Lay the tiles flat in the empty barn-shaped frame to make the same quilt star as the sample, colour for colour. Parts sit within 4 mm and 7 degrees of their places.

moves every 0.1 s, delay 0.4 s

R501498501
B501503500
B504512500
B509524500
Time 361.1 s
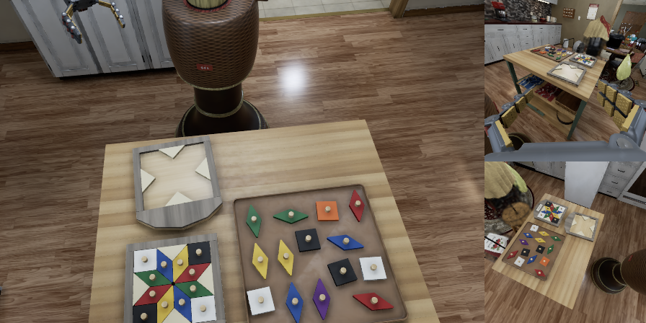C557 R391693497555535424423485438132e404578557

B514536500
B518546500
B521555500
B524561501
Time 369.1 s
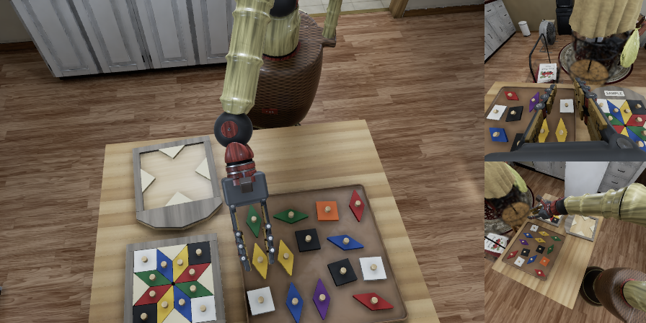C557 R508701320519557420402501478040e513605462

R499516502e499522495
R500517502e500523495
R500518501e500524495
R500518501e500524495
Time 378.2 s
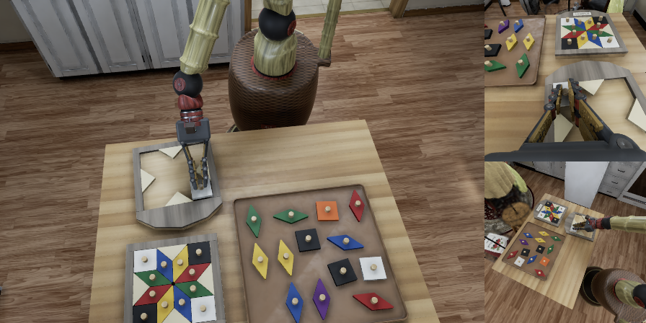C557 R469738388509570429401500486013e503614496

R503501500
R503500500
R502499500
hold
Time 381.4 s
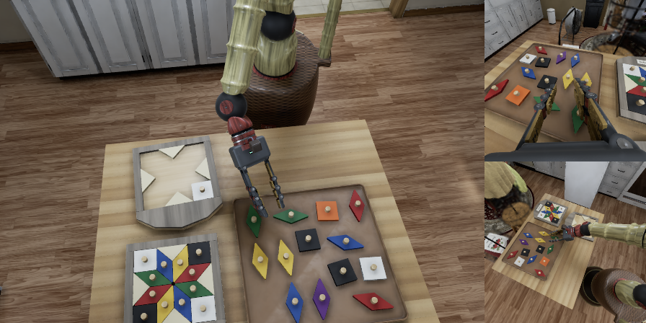C557 R521726362539559429412500452040e516616487

R561508471503488503500
R561509471504488503500
R559511472504489504500
R550511475503491504500
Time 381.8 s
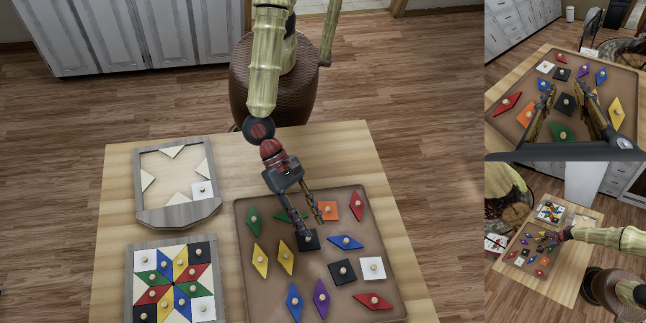C557 R546727349550560437422500438040e521620475

R540510481502493503500
R528508487501495502500
R519506491501497501500
R511505495
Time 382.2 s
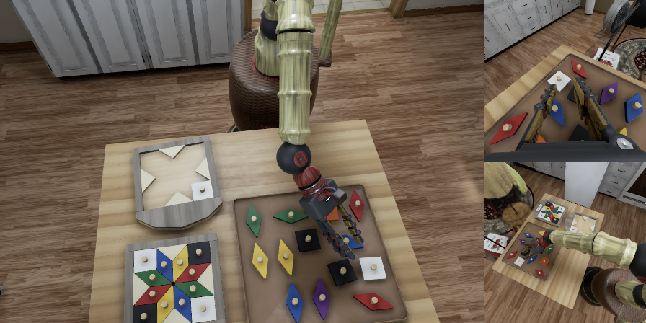C557 R574733336556567451434500425040e532630457

R505503497
hold
R500499501
hold
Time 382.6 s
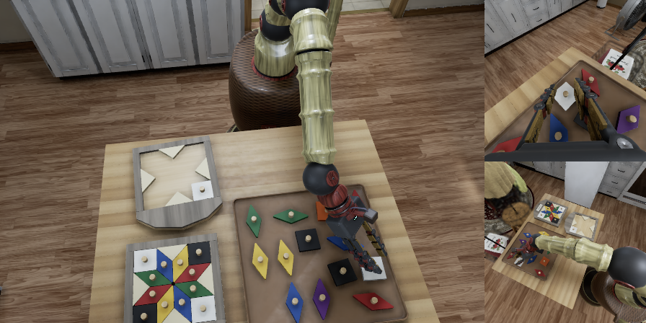C557 R585737330557570457439500421040e536636451

R499498501500499500500
R499498501
hold
R498501502500500500483
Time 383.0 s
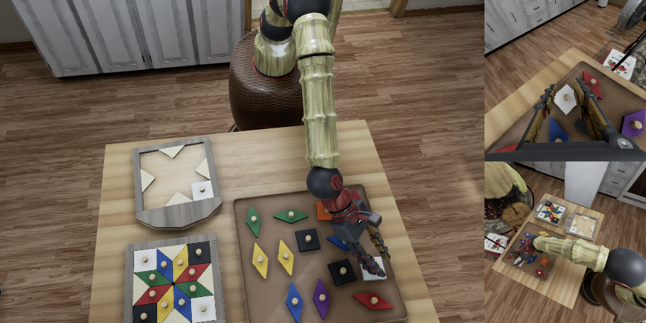C557 R586738330557570457439500421040e537636451

R496505502
R495510502500500501500
R496511502
R498508501
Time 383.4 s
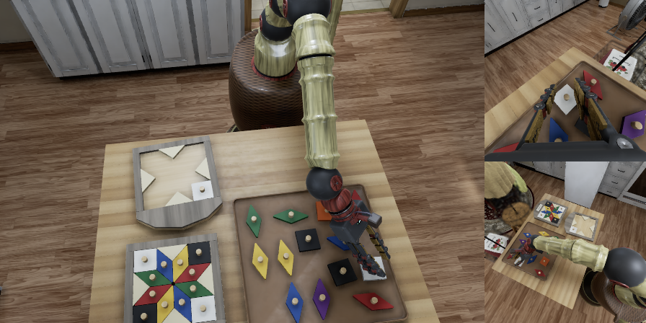C557 R586738330557570457440500420040e537637451

R499504502
R499501501
hold
hold
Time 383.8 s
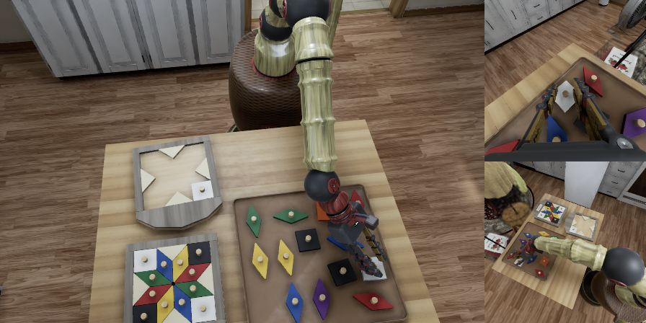C557 R584742330556571457440500420027e536638449

hold
R499498502500500500477
hold
hold
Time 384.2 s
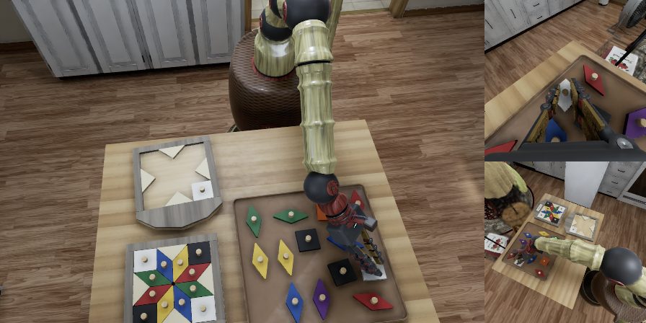C557 R584743330556571457440500420023e536639449

hold
hold
hold
hold
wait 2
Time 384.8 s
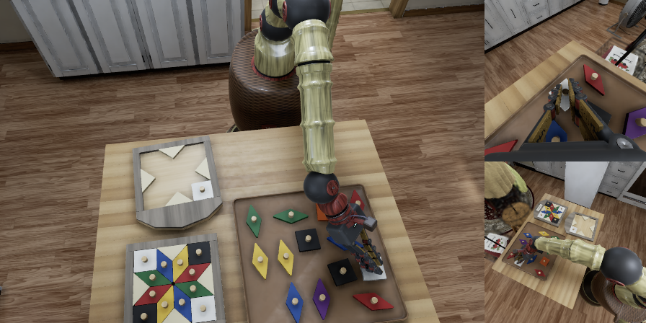C557 R584743330556571457440500420014e536639449

hold
hold
hold
hold
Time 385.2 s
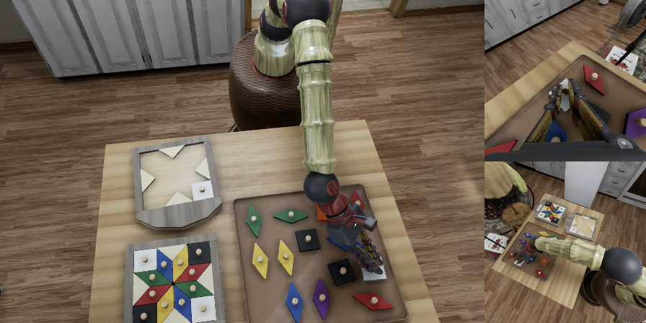C557 R584743330556571457440500420013e536639449

hold
R498498502
hold
hold
R499498501
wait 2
R498492502
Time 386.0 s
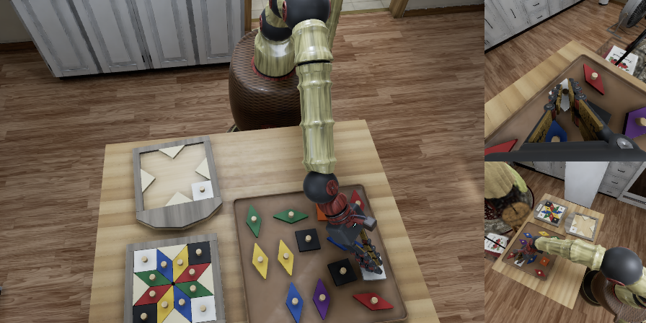C557 R584743330556571457440500420013e536638449

R495484503500501500500
R487475507499503499500
R477471513499506499500
R461471522498510498500
R448472529498513498500
R439478533498515497500
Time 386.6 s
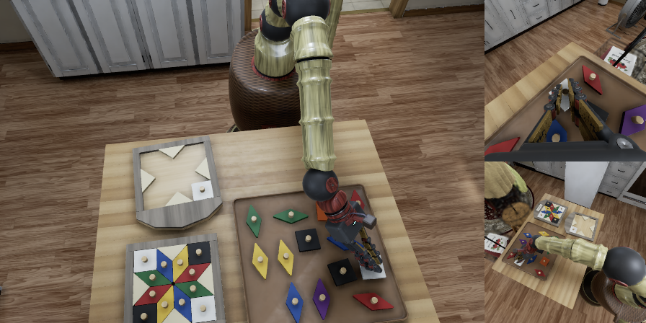C557 R583740331556571457439500421013e536637450

R438483534498516498500
R438489534498516499500
R437491534499516499500
R436494534499516499500
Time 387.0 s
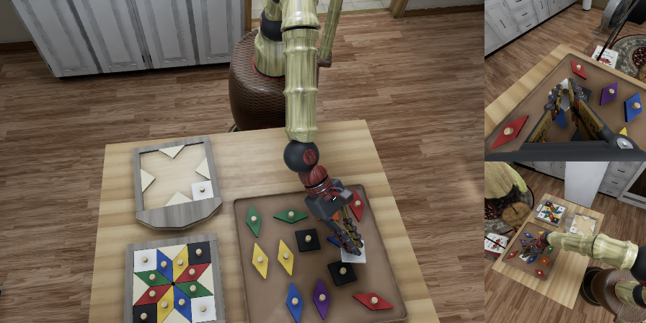C557 R563728341550567445426500433013e528623467

R436495534499517499500
R436497535499517500500
R436497535500517500500
R435499535500517500500
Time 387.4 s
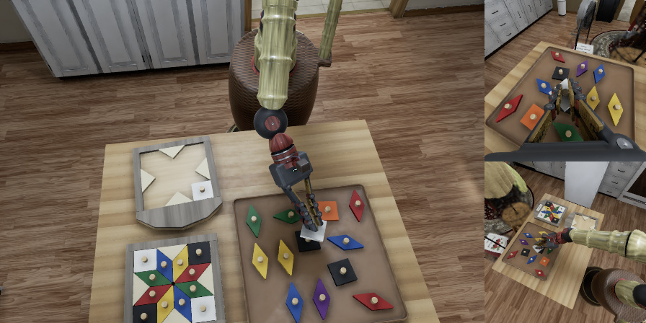C557 R538724355538564433413500451013e522615484

R436500534500517500500
R436501535501517501500
R436501534501517501500
R435502535502517501500
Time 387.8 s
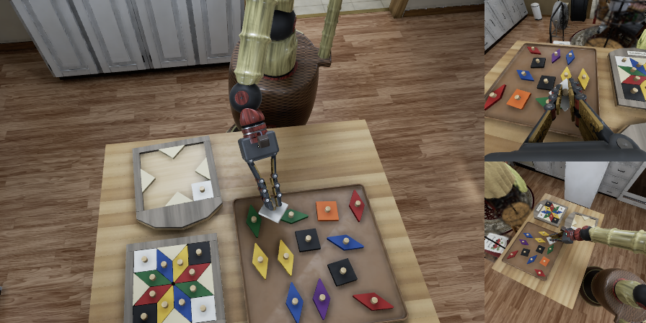C557 R516724367524563426405500470013e520613495

R435503535502517500500
R435503535502517500500
R436504534502517501500
R436505535503517501500
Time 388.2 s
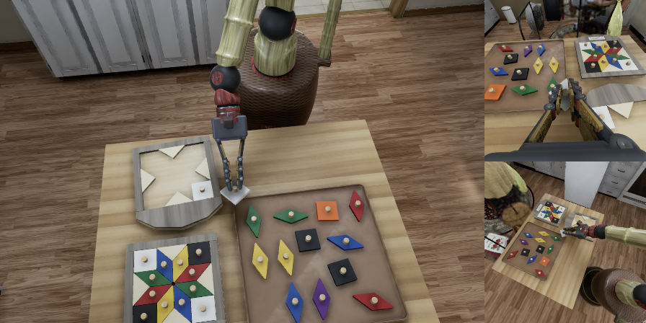C557 R491724381506563423400500492013e518611505

R436506535503518500500
R436507535503518500500
R438508534503517500500
R446508530503514500500
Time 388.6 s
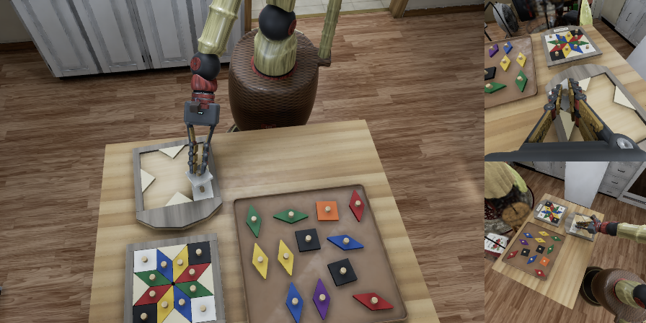C557 R465726395489565425401500515013e516611511

R456508524503512500500
R468507517502509500500
R478505512502507500500
R487504507501504500500
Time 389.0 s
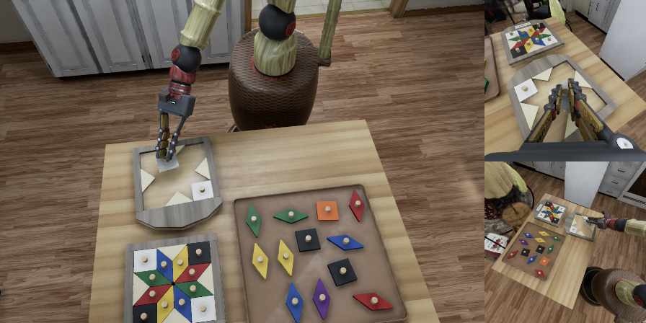C557 R438730410472568432408500538013e510611512

R494503504
R498501502500501500500
hold
hold
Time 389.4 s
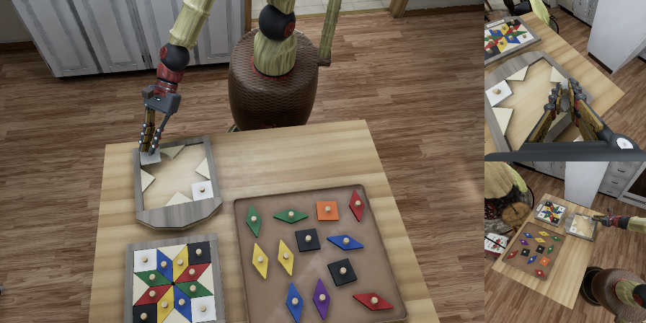C557 R428733416467570437412500547013e507612511

hold
hold
hold
R502498501
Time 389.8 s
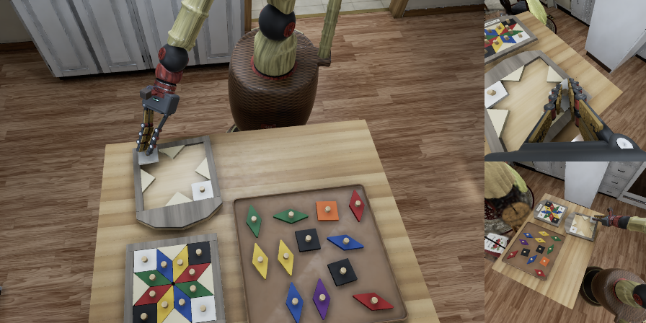C557 R427734416466570438412500548013e506613511

R503498500
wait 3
R501503501
R502507500
R502507500
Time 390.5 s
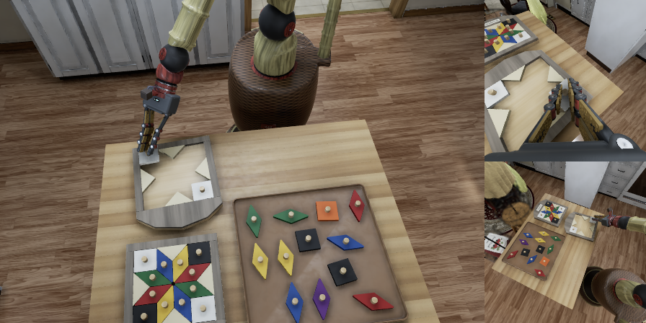C557 R428734416466570438412500548013e506613511

R502504500
hold
hold
hold
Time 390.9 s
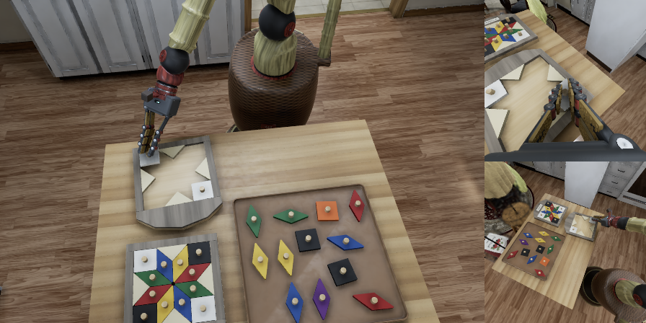C557 R428736415466570437412500548013e506614510

R501499501500501501500
hold
R501500501
R501501501
R501503501
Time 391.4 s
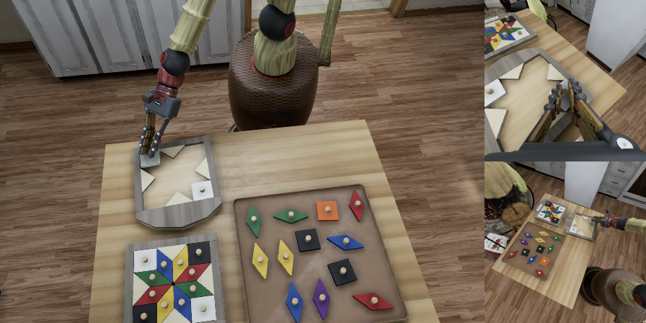C557 R428737415466570438412500548013e506616510

R500502501
R500502501
R500503502
R499502502
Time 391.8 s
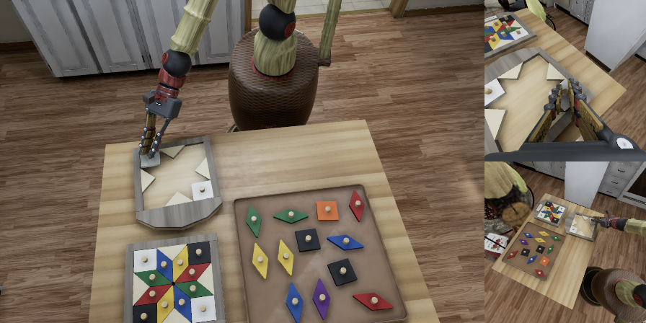C557 R428738415465570438413499549013e506617510

R499501502
R499499502
hold
hold
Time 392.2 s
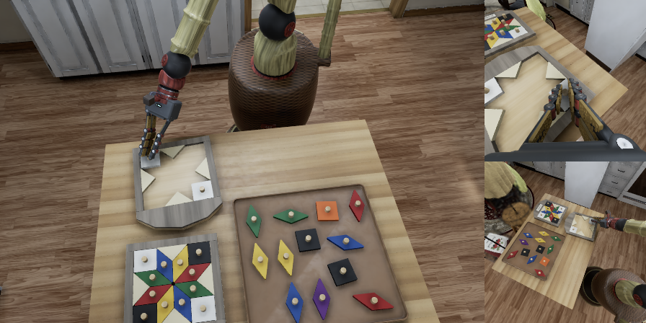C557 R428740416465570438413499549013e505618510

R500498501500500500512
hold
hold
hold
hold
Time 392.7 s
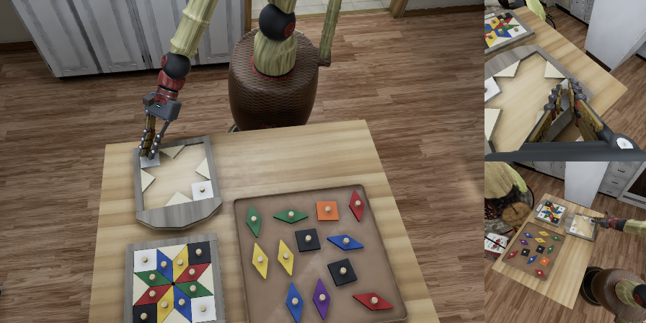C557 R427741416465570438413499549013e505618510

hold
hold
hold
R502492501
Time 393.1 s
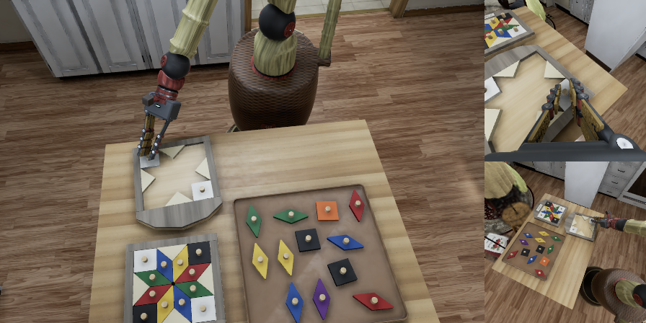C557 R427741416465570438413500549022e505618510

R505485499500499501515
R513476494498498501500
R524473488497496501500
R539472479496492502500
R552476472495489502500
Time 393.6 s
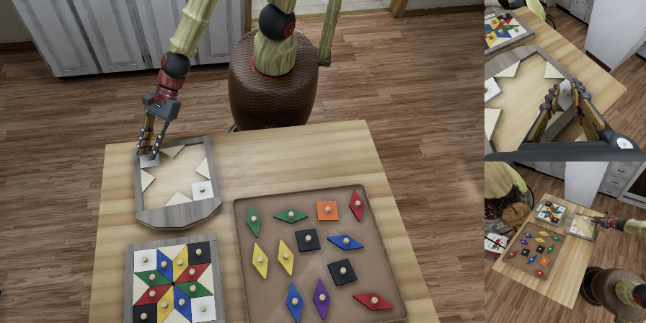C557 R427739416465570438413499548025e505618510

R561482467494488502500
R563488466495487501500
R564493466496487501500
R563495465496487500500
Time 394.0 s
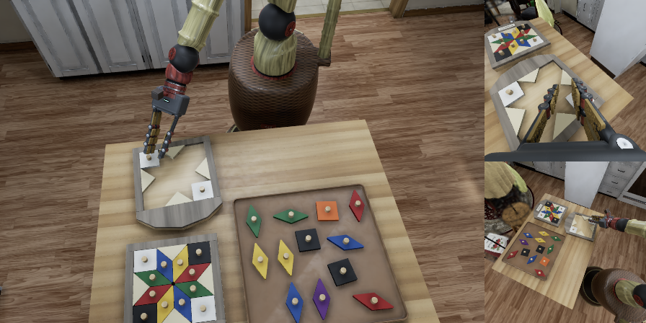C557 R441728408469566431408499540036e514614515

R564498466497486500500
R563499466498486500500
R563502466499487499500
R563503466500487499500
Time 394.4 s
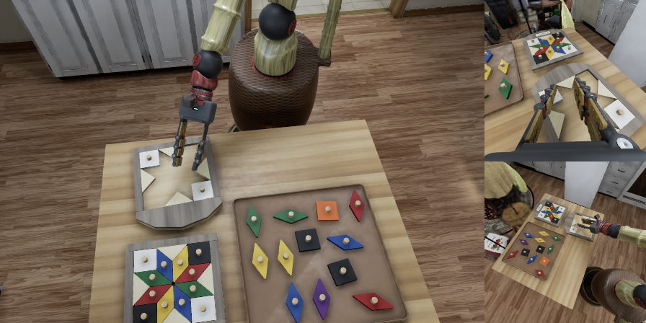C557 R466725394480561423403499524040e520617517

R563505466501487499500
R563506466502487499500
R563507466503487499500
R562509467504487500500
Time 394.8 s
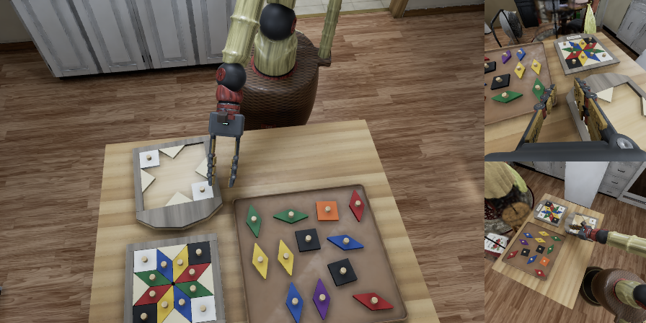C557 R488726381492560420400499509040e522618514

R562511467504487500500
R560512468505488500500
R552512473505490500500
R541511478504492500500
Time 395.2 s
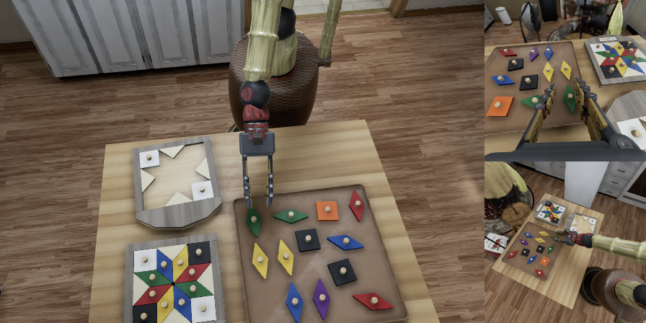C557 R517729366507564423401499490040e524618499

R529509485502494500500
R520507490501496500500
R512505494
R506503497
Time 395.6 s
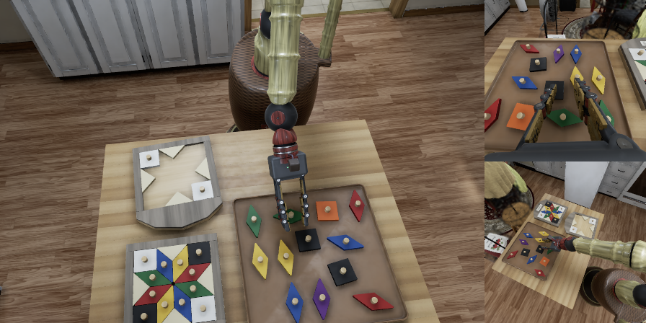C557 R538735354517569430403499477040e528618482

R502501500500500499500
hold
hold
hold
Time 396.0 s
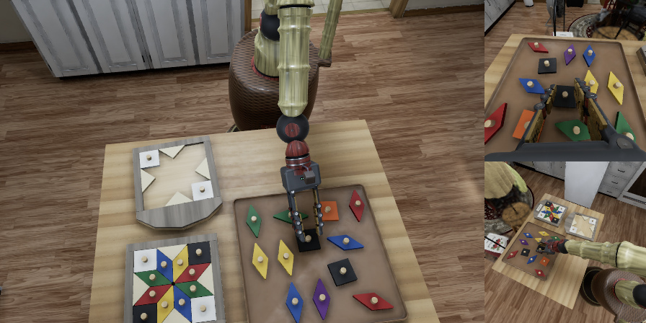C557 R544738351519570431404499473040e530620477

hold
hold
R498499501
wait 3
R499503501500500500483
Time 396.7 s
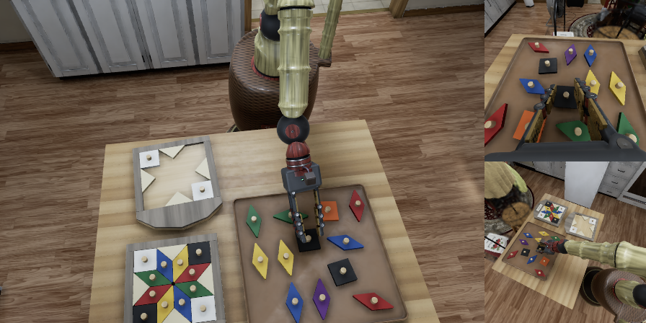C557 R544738351519570431404500473040e529620477

R499509501
R498512502
R499510502
R499506501
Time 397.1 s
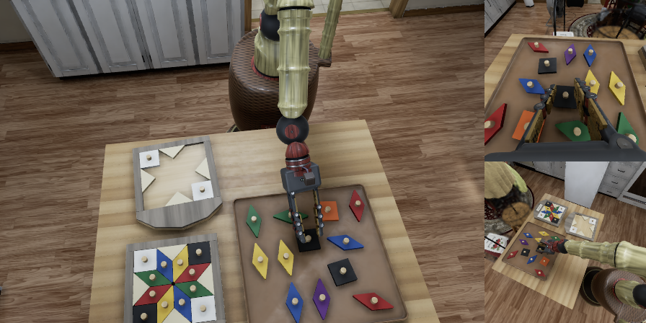C557 R544738350519570431404500473040e529620477

R499504501
R499500501
hold
hold
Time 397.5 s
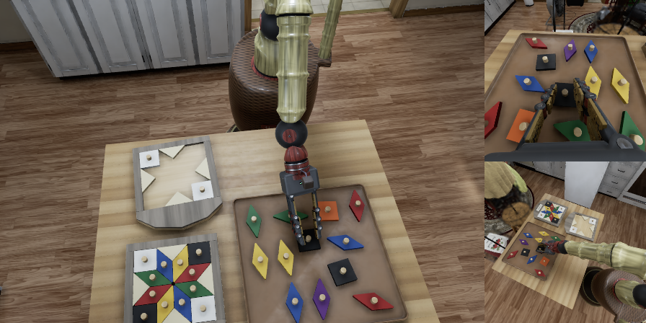C557 R544743351519570432404500473032e529624476

R500499501500500500477
hold
hold
R499499501
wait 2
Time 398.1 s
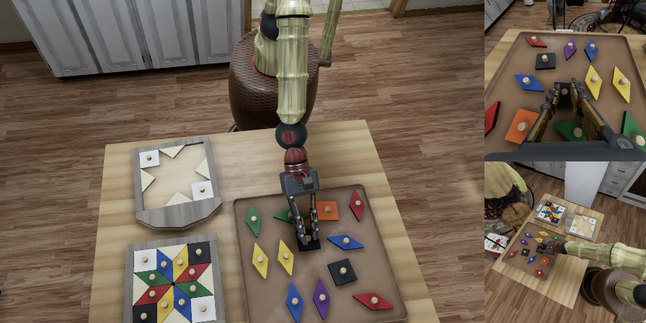C557 R544743350519570431404500473023e529624476

hold
hold
hold
hold
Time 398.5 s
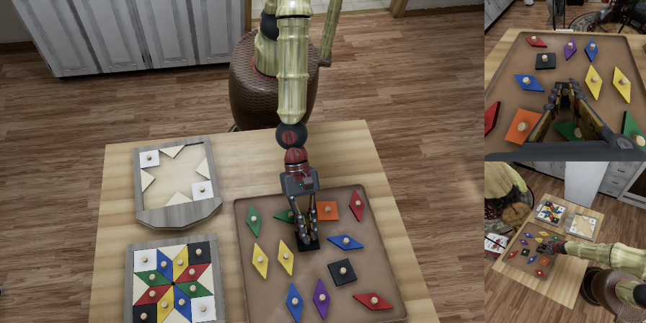C557 R544744350519570432404500473014e529624476

hold
hold
R498492502
R496485502
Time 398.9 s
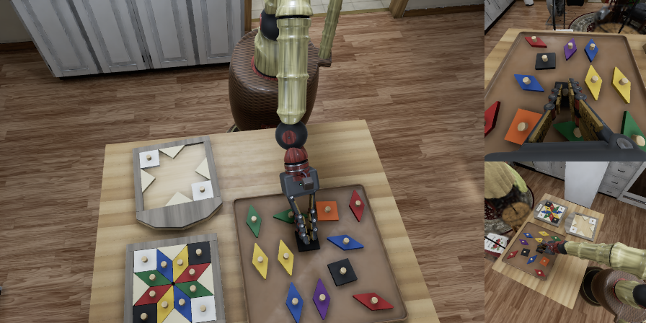C557 R544744350519570432404500473013e529624476

R488476504499499500500
R477472507498499500500
R459471512496499499500
R446473515495499498500
R437479518495499498500
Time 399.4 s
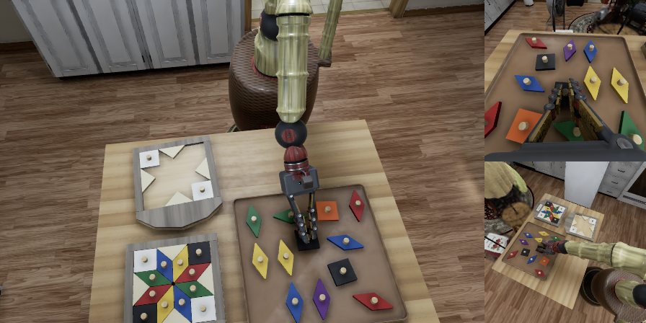C557 R543741351519570431404500473013e529622477

R434485518496500499500
R434491518497500500500
R434493518498499500500
R434495518499499500500
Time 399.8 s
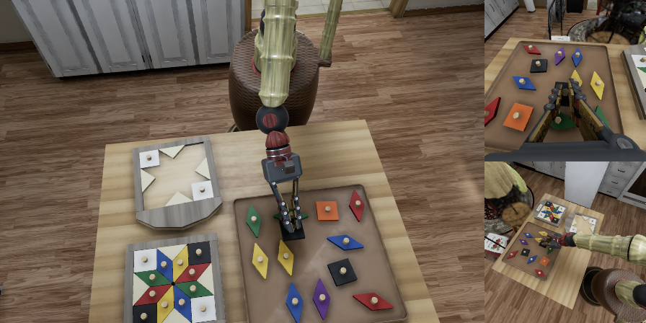C557 R529731355521567429404500472013e523617484

R433497519
R433499518500500500500
R434501519501499501500
R435503518502499501500
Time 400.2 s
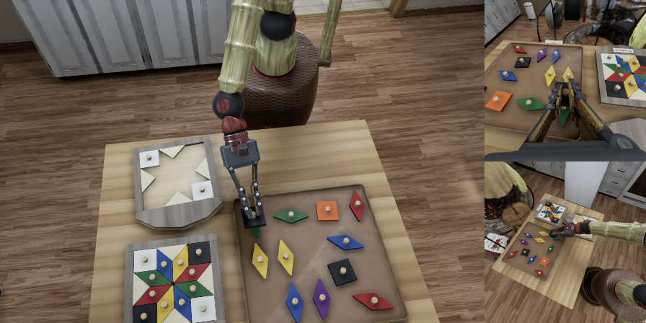C557 R503726362523563426404500470013e513615489

R435504518502499501500
R435506519503500501500
R436507518504500502500
R445508516504500502500
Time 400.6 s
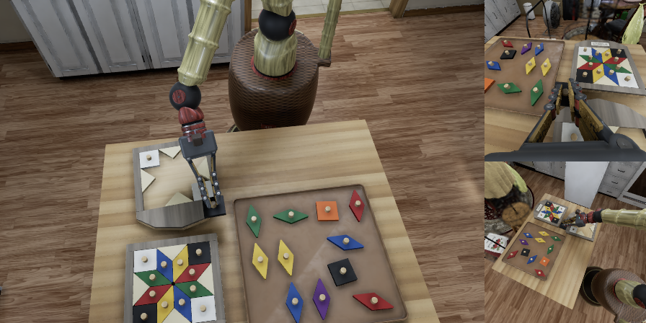C557 R473727370524563426405500469013e499617490

R457508513504500502500
R470508509503500502500
R480506506502500502500
R489505504
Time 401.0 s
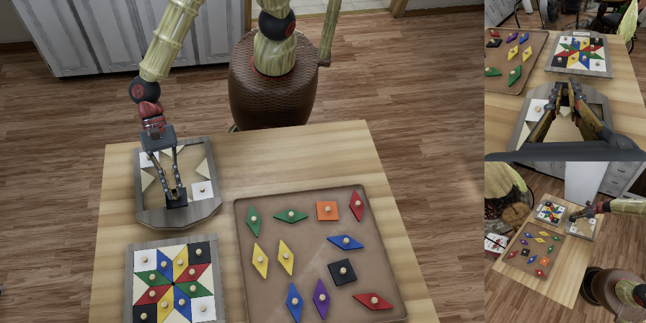C557 R449729377525566429405501468013e489621489

R495504502
hold
hold
hold
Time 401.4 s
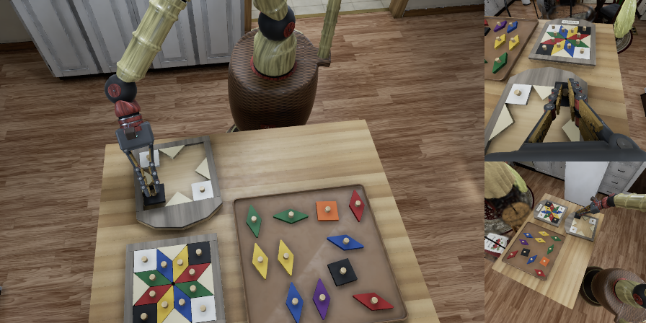C557 R435733381524570432406500467013e481625487

hold
hold
R502498501
R503498501
